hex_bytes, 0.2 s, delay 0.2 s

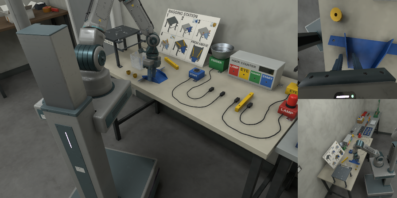R -33 664 1139, -9 99 -12, 59 16 80, 28. Base. Camera 684, -4 58 81, 100 7 0

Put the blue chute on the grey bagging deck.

8038037FA800800800FFF800800800
